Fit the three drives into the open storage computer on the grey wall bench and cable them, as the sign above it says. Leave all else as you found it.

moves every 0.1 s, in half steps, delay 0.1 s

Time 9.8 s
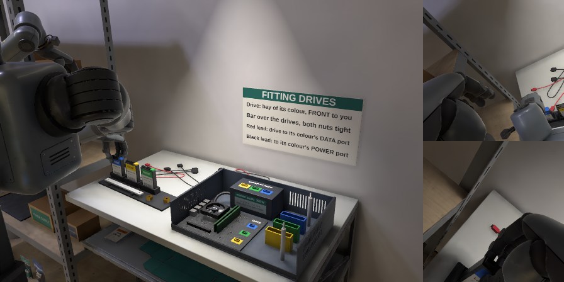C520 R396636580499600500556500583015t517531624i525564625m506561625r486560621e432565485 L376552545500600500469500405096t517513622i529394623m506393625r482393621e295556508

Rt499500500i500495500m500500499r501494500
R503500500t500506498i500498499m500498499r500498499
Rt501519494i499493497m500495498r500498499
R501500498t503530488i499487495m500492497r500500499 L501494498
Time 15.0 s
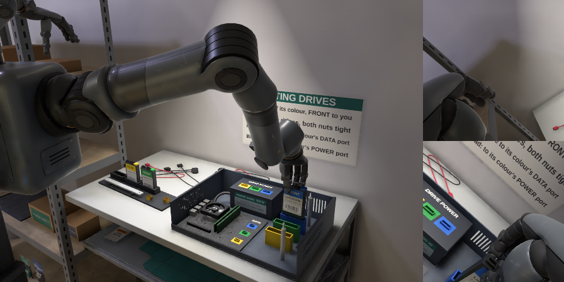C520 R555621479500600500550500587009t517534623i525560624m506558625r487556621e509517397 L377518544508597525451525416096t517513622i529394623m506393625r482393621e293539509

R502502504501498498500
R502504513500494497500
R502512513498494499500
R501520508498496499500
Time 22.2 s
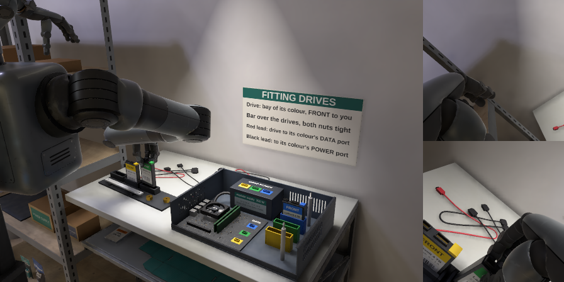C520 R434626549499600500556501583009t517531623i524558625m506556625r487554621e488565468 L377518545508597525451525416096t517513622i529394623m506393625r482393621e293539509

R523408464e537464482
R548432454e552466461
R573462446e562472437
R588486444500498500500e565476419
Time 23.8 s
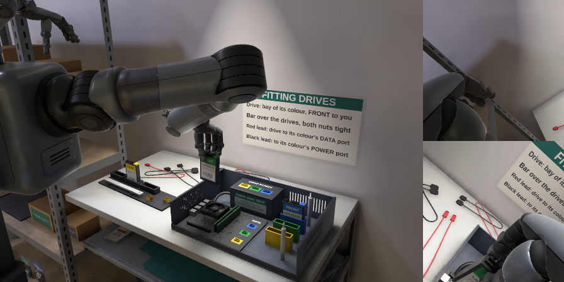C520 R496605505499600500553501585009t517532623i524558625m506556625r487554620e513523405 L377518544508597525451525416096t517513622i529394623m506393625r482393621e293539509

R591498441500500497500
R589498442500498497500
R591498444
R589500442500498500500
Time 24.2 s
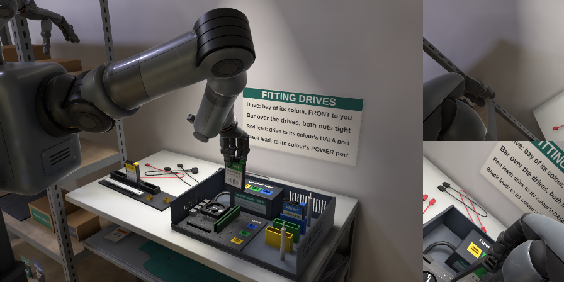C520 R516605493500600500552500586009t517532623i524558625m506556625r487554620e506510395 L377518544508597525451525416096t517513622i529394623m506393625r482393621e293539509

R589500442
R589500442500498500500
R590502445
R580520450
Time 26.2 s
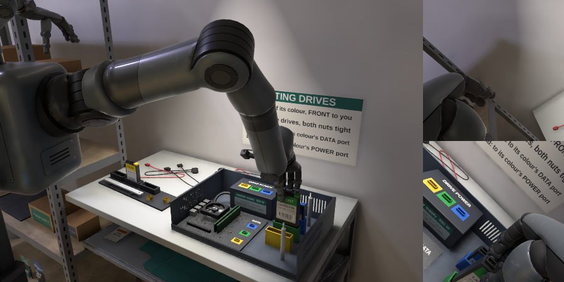C520 R549623470503600497547501588008t517532623i524558625m506556625r487554620e507516391 L377518544508597525451525416096t517513622i529394623m506393625r482393621e293539509

hold
hold
hold
R498502499500500500500 L498502499
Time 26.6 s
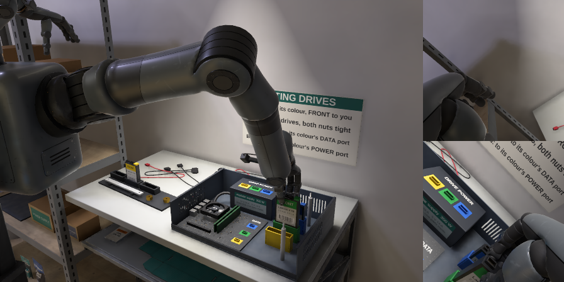C520 R549625471503600498547501588008t517532623i524558625m506556625r487554620e507517392 L377518544508597525451525416096t517513622i529394623m506393625r482393621e293539509

R498514499e500514500 L500512500e500512500
R500530500e500530500 L500530500e502530501
R500542500e500542500 L500542500e500542500
R500544500e500544500 L500544500e500544500
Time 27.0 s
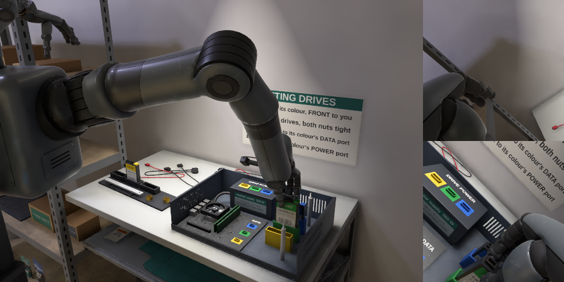C520 R549629471503600498547501588009t517532623i524558625m506556625r487554620e508521392 L377521544508597525451525416096t517513622i529394623m506393625r482393621e293542509

R498538499e498540499 L497538500e502538501
R498524499e500526500 L498522499e503524500
R500508497e500508500
hold
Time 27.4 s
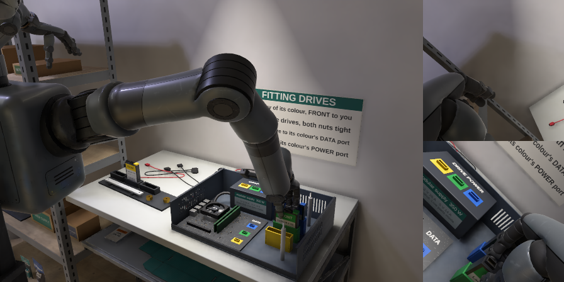C520 R549636471503600498547500588008t517531623i524558625m506556625r487554620e507529392 L377529544508597525451525416096t517513622i529394623m506393625r482393621e293550509

hold
hold
hold
R498498499t501516496i499491497m500493497r500499500
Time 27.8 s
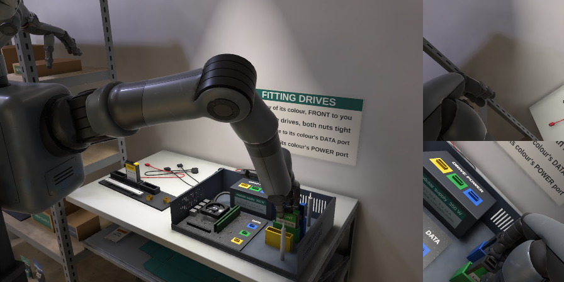C520 R549636471503600498547501588008t517532623i524558625m506556625r487554620e507528392 L377529544508597525451525416096t517513622i529394623m506393625r482393621e293550509

R498496499t500499500i500499500m500499500r500499500
R500496500i500501500m500501500r500501500
R500494500t500499500i500502500m500502500r500502500
R500486500t500499499i500502499m500502499r500503500
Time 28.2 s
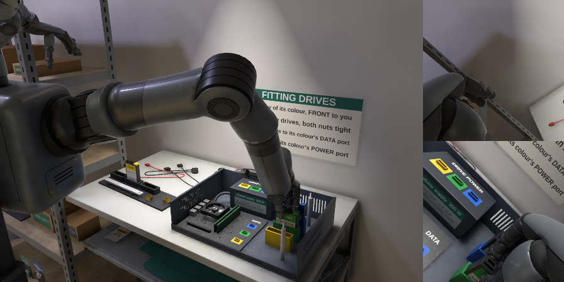C520 R549636471503600498547501588013t517529624i525559625m506557625r487555621e507528392 L377529544508597525451525416096t517513622i529394623m506393625r482393621e293550509

R501474498t500498499i500503499m500503499r500504500
R498466499t500493500i501508500m500510500r499511500
R498462499t500489500i501513500m500515500r499514500
R500462500t500492500m500513500r499514500
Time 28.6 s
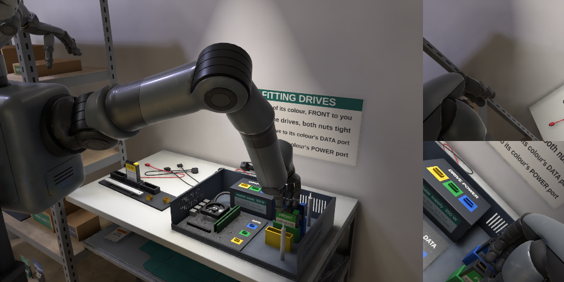C520 R549630470503600498547501588023t517525623i525565625m506564625r486562621e506524391 L377529544508597525451525416096t517513622i529394623m506393625r482393621e293550509

R499466504t500496500e487474497 L497500500
R497480503
hold
Rt500501500
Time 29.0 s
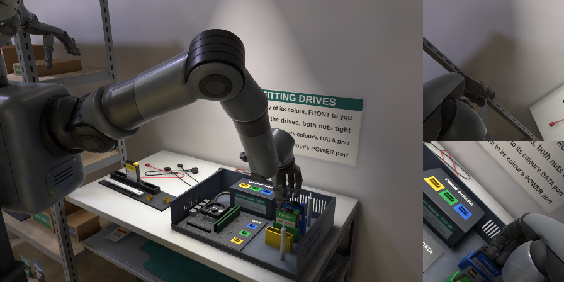C520 R549624471503600498547501588038t517519623i526574624m506574625r485574621e503519391 L376529544508597525451525416096t517513622i529394623m506393625r482393621e293550509

hold
hold
R501500498 L500500500
R501496498 L500496500
R500482500e499482502 L500482500e502482501
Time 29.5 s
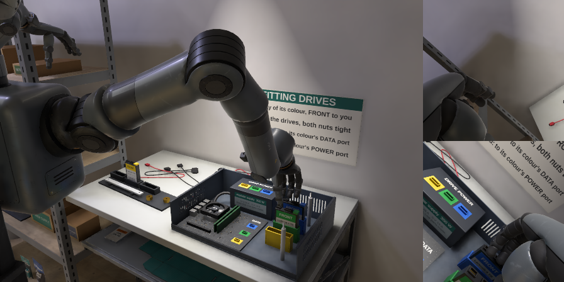C520 R549624471503600498547501588037t517520623i526574624m506574625r485574621e503519391 L377529544508597525451525416096t517513622i529394623m506393625r482393621e293550509

R500466500e499464502 L500466500e502466501
R500452500e499452502 L500452500e503454503
R500448500e497450500 L501450498e503452503
R500452500e497452500 L501452498e502454501
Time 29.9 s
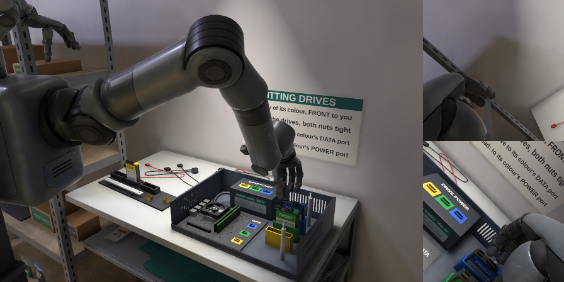C520 R549618471503600497547501588037t517520623i526574624m506574625r485574621e503512391 L377522544508597525451525416096t517513622i529394623m506393625r482393621e293544510

R500460500e500458500 L500460500e500460500
R500464500e503462500 L499464502e497462497
R500474500e507472498 L500474500e494470495
Re504488498
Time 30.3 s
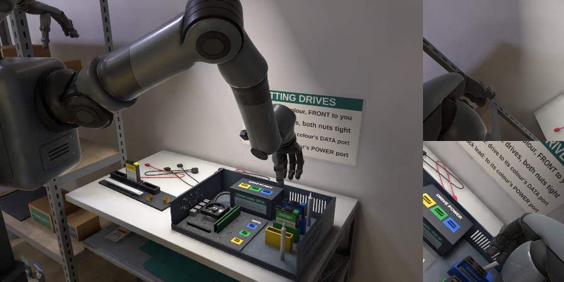C520 R549608471503600497547501588037t517520623i526574624m506574625r485574621e503503391 L377513544508597525451525416096t517513622i529394623m506393625r482393621e294534510

hold
L499500502
hold
hold
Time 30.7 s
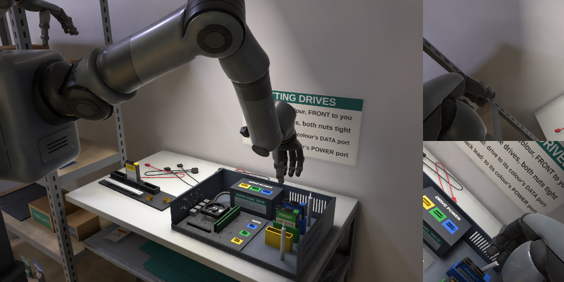C520 R549607471503600498547501588037t517520623i526574624m506574625r485574621e503501391 L377512544508597525451525416096t517513622i529394623m506393625r482393621e293533509

hold
R497500503
R498504511
R495510524500498500500
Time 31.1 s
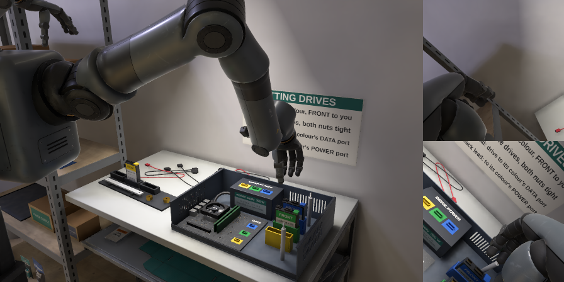C520 R549607471503600498547501588037t517520623i526574624m506574625r485574621e503501391 L377512544508597525451525416096t517513622i529394623m506393625r482393621e293533509

R491514535501496498500
R485518548
R482520558501496496500 L498500499
R478524568501496496500
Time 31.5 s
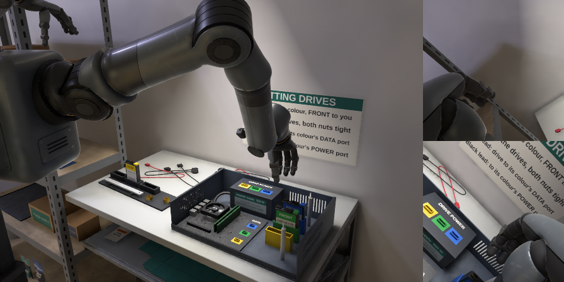C520 R547611480504600498545500589037t517520623i526574624m506574625r485574621e507506394 L377512544508597525451525416096t517513622i529394623m506393625r482393621e293533509

R472522581504496495500
R463524589505496497500
R455520598505494497500
R448518606507496495500 L502500501
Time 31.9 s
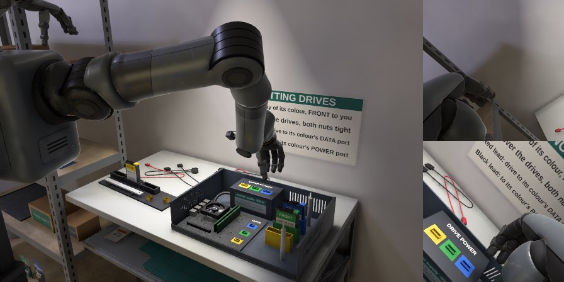C520 R540616497507600501542496591037t517520623i526574624m506574625r485574621e512516401 L376512544508597525451525416096t517513622i529394623m506393625r482393621e293533509

R437514612507496495500
R428512617508496497500
R418506619510498495500
R408504616510498495500
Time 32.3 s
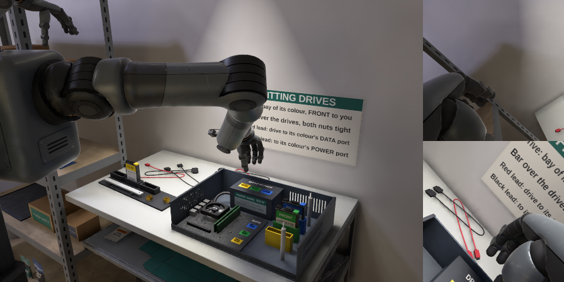C520 R527619522509599506539491592037t517520623i526574624m506574625r485574621e515531414 L377512544508597525451525416096t517513622i529394623m506393625r482393621e293533509

R400498612510500495500
R393494606508502497500
R387486600508502499500e465570583
R379482594510502501500e455574580
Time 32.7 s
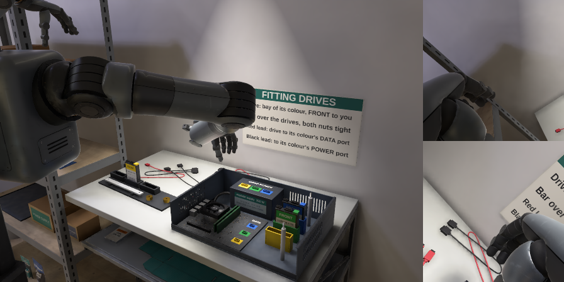C520 R505619547512599512539484591037t517520623i526574624m506574625r485574621e513546433 L377512544508597525451525416096t517513622i529394623m506393625r482393621e293532509

R376478583507504501500e445568579
R372474572506506502500e438558578
R370470562505506504500e430552575
R369468551503508505500e423548568
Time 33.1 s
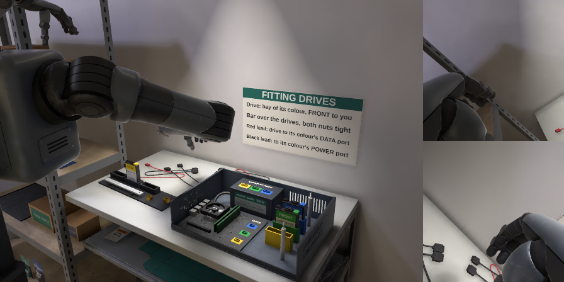C520 R479614565511598516543481588037t517520623i526574624m506574625r485574621e501560450 L377512544508597525451525416096t517513622i529394623m506393625r482393621e293532509

R374466539502508507500e419542563
R376466528500508506500e418534556
R379468517498506506500e417528550
R386468510496506507500e417522544
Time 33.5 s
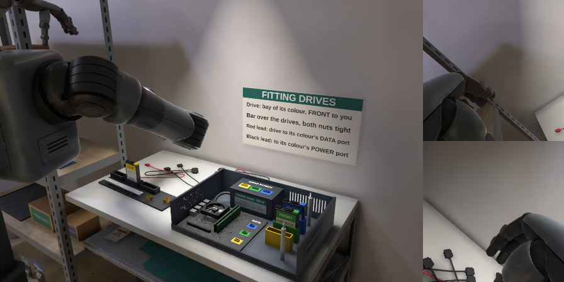C520 R451607573507598516549482585037t517520623i526574624m506574625r485574621e484569464 L377512544508597525451525416096t517513622i529394623m506393625r482393621e293532509

R392470502495506506500e419516536
R399470495495506506500e423512531
R408474490493504505500e428508525
R418476488492504506500e433504519
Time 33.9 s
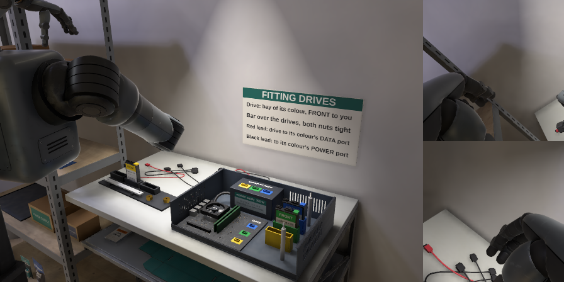C520 R429600573503599512554488584037t517520623i526574624m506574625r485574621e467573472 L377512544508597525451525416096t517513622i529394623m506393625r482393621e293532509

R429480484493502505500e441504513
R445492481492502503500e452506506
R470512479487502502500e463514497
R500530482489502501500e481518489
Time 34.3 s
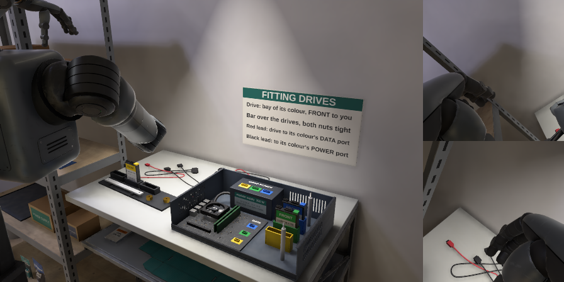C520 R415597569500600506555495583037t517520623i526574624m506574625r485574621e454574476 L376512544508597525451525416096t517513622i529394623m506393625r482393621e293532509

R515534486492502501500e496518486
R515522492496502499500e501512490
R508508497
hold
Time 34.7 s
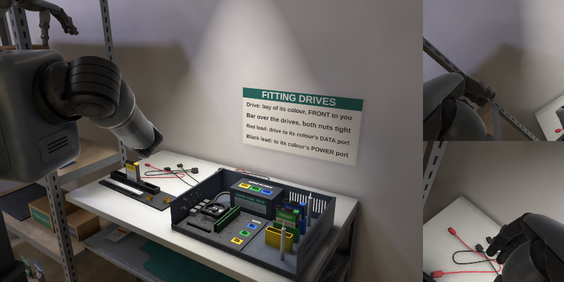C520 R417603567500600500557500582037t517520623i526574624m506574625r485574621e452577473 L377512544508597525451525416096t517513622i529394623m506393625r482393621e293533509

hold
R497500500 L498500499
R500502500
R500524500e511498499
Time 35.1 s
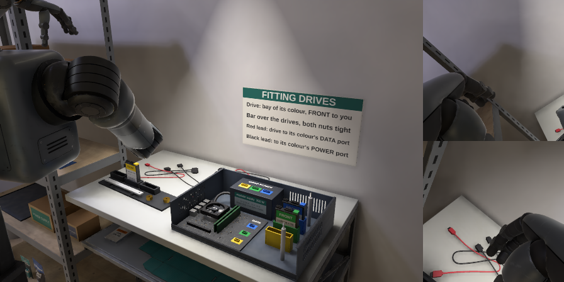C520 R416603567500600500557500582037t517520623i526574624m506574625r485574621e452577473 L376512544508597525451525416096t517513622i529394623m506393625r482393621e293533509

R500554500e524494500
R502576501e525496498
R502586501e511506494
R503576500
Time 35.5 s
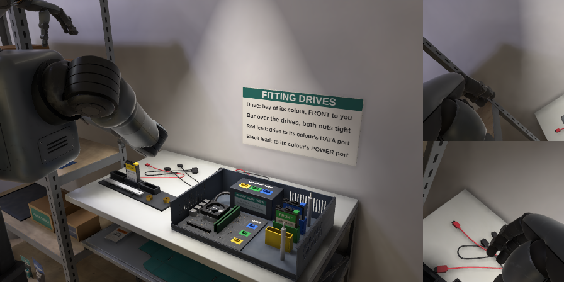C520 R417616567501600500557500582037t517520623i526574624m506574625r485574621e455577473 L377512544508597525451525416096t517513622i529394623m506393625r482393621e293533509

R501558498
R501532498
hold
R500500500
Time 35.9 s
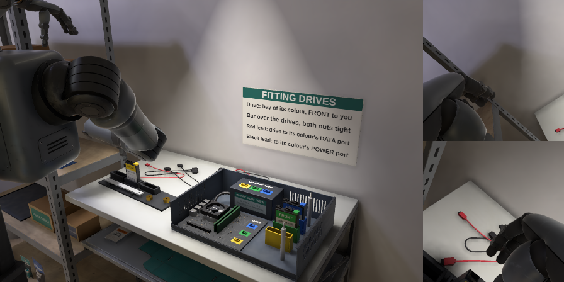C520 R417626567500600500557500582037t517520623i526574624m506574625r485574621e455579471 L376512544508597525451525416096t517513622i529394623m506393625r482393621e293533509

hold
R498500499t500501500m500498500r500499500
R495508496499500502500t500505500i500496500m500495500r500496500
R494520492m500495500
R494532492m500495500r500496500
R495538493t500504500i500496500m500495500r500496500
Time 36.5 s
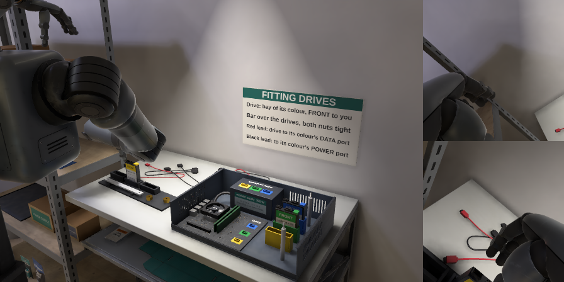C520 R416628566500600500557501582031t517523623i526571624m506570625r485571621e454580471 L376512544508597525451525416096t517513622i529394623m506393625r482393621e293533509

R498532496i500496500m500495500r500496500
R501524498t500503500m500495500r500496500
R500514500t500503500i500496500m500495500r500496500
Rt500504500i500496500m500495500r500496500
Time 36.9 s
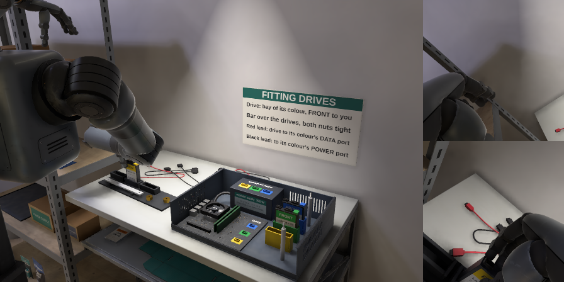C520 R415635565500600500557501582022t517527623i525567624m506564625r486566621e453581469 L376512544508597525451525416096t517513622i529394623m506393625r482393621e293533509

Ri500496500m500495500r500496500
Rt500504500i500496500m500495500r500496500
Rt500504500i500496500m500494500r500496500
Rt500499500i500496500m500500499r500496500
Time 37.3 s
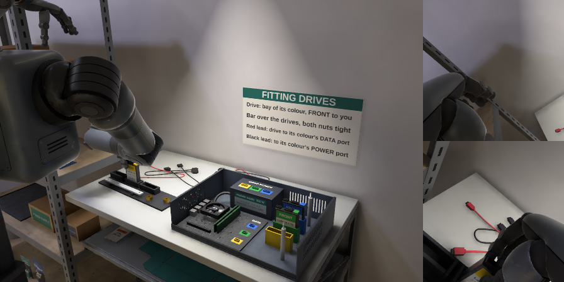C520 R415636565500600500557501582014t517530624i525562624m506559625r486561621e452582469 L376512544508597525451525416096t517513622i529394623m506393625r482393621e293533509

Ri500496500r500496500
Rt500504499i500499500m500497499r501494500
Rt501518495i500494497m500493498
R501494498t503528490i499488495m500490497
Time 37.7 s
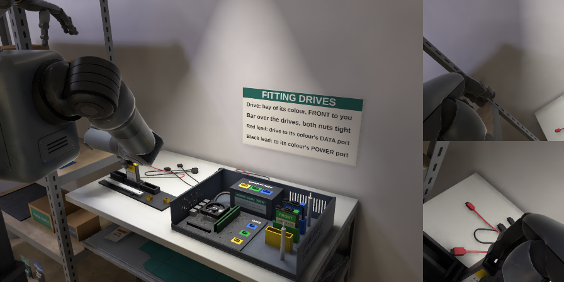C520 R415636565500600500557501582012t517530624i525559625m506558625r487555621e452582469 L376512544508597525451525416096t517513622i529394623m506393625r482393621e293533509

R501486498t504532487i499485494m500489496r500495498
R498464499i499485494m500489495r500494498
R497438497e513486509
R497414492t503530487e518484510
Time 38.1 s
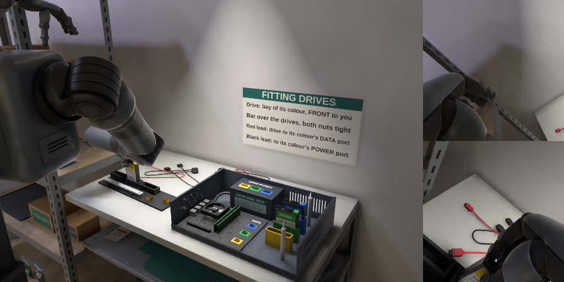C520 R416632565499600500557501582009t517532623i525559624m506557625r487555621e453581470 L377512544508597525451525416096t517513622i529394623m506393625r482393621e293533509

R499400483i499484494e519484511
R511402469e540480508
R530412460e557482499
R554442446497500500500e565498477
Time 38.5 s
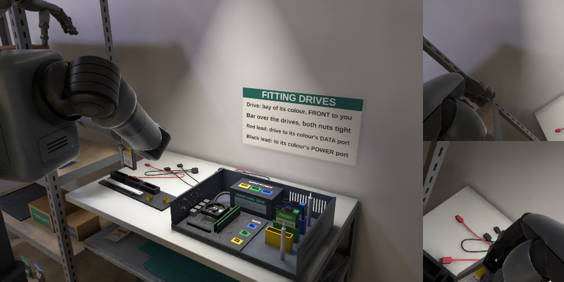C520 R416613561499600500557500582009t518533623i525559624m506557625r487554621e459578471 L376512544508597525451525416096t517513622i529394623m506393625r482393621e293533509

R573474437e570514452
R584492433e575520438
R587498433500498500500e574518429
R589500434e571512424
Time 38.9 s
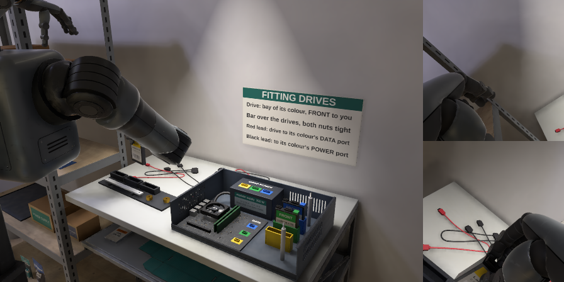C520 R429605549499600500556501583009t518533623i525559624m506557625r487554621e474579462 L377512544508597525451525416096t517513622i529394623m506393625r482393621e293533509

R586502434498498499500e566506420
R585502436498498499500e561500418
R586500434e559494413
R586500434e556486408
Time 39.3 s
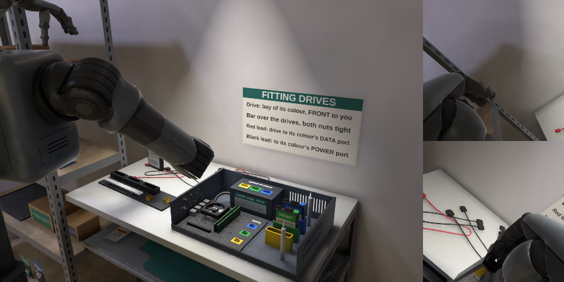C520 R448605535499600500555500584009t518533623i525559624m506557625r487554621e488581445 L377512544508597525451525416096t517513622i529394623m506393625r482393621e293533509

R585500436498498499500e544488403
R585498436e534486400
R584500433e534476397
R586500434500498500500t502529488m500488494r500494497
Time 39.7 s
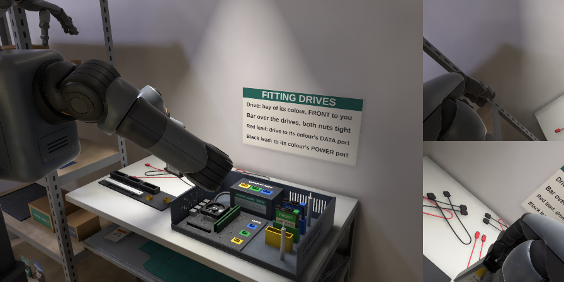C520 R466605520499600500554500584009t518533623i525559624m506557625r487554621e498579423 L377512544508597525451525416096t517513622i529394623m506393625r482393621e293533509

R586500434
R586498434
R586498434498500499500
R585498436 L500500500
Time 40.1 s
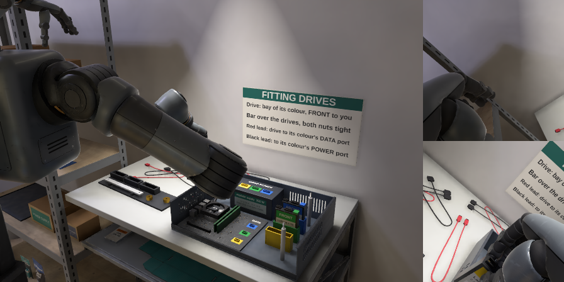C520 R485605506499600500553500585009t518532623i525559624m506556625r487554621e503569400 L377512544508597525451525416096t517513622i529394623m506393625r482393621e293533509

R582500436498498499500
R585500436
R586498434
R587498433501500498500
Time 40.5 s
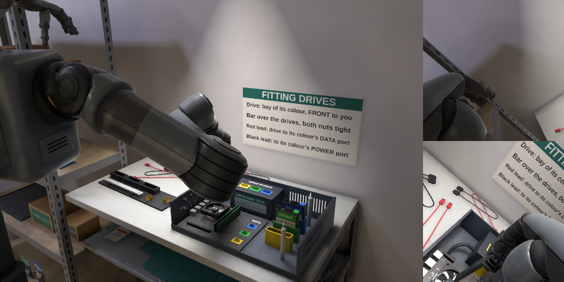C520 R502605492499600500552501586009t518532623i525559624m506556625r487553621e501560381 L377512544508597525451525416096t517513622i529394623m506393625r482393621e293533509

R586498434501498498500
R586498434
R585498436
R583502434498500499500
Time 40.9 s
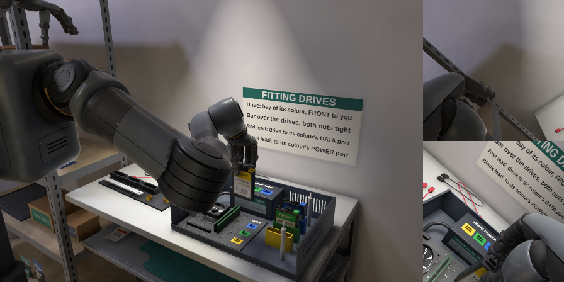C520 R521605477500600500551500586009t518532623i525559624m506556625r487553621e493556367 L377512544508597525451525416096t517513622i529394623m506393625r482393621e293533509

R583506434498498499500e484478473
R570530447e490486484
R552558461
R530570478
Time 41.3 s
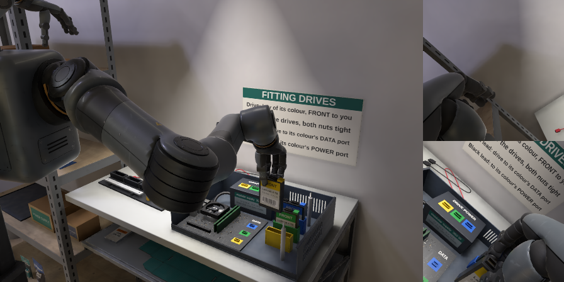C520 R538608464500600500550500587009t518532623i525559624m506556625r487553621e489552361 L377512544508597525451525416096t517513622i529394623m506393625r482393621e293533509

R512562492 L499500502
R501536498
R497512500
hold
